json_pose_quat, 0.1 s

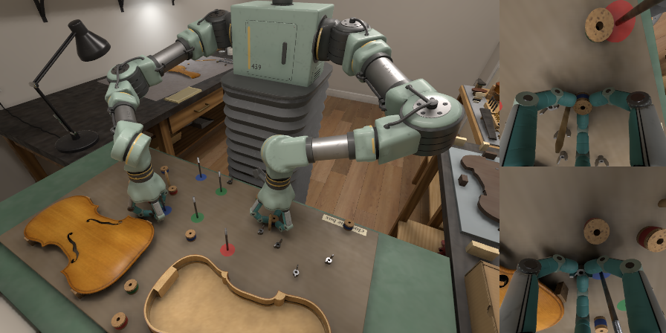R 561 -134 835, 0 0 -100, -63 78 0, 12, tips 0 -16 132, 11 5 133, -12 7 133. L 424 183 842, 0 0 -100, -100 -1 0, 21, tips 0 19 132, 16 -10 131, -16 -9 131. Base. Camera 848 338 1392, -69 -38 -62, -48 88 0
{"right": {"position": [0.561, -0.134, 0.835], "rotation": [0.000, -0.335, 0.942, 0.001], "gripper": 0.012, "thumb": [0.000, -0.016, 0.132], "index": [0.011, 0.005, 0.133], "middle": [-0.012, 0.007, 0.133]}, "left": {"position": [0.424, 0.183, 0.842], "rotation": [0.002, 0.709, -0.705, 0.001], "gripper": 0.021, "thumb": [0.000, 0.019, 0.132], "index": [0.016, -0.010, 0.131], "middle": [-0.016, -0.009, 0.131]}, "base": [0.000, 0.000, 0.000]}

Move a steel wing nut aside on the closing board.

{"right": {"position": [0.561, -0.135, 0.836], "gripper": 0.006, "thumb": [0.000, -0.015, 0.131], "index": [0.009, 0.005, 0.131], "middle": [-0.009, 0.005, 0.130]}, "left": {"position": [0.424, 0.182, 0.842], "gripper": 0.006, "thumb": [0.000, 0.017, 0.130], "index": [0.013, -0.008, 0.130], "middle": [-0.013, -0.008, 0.130]}}
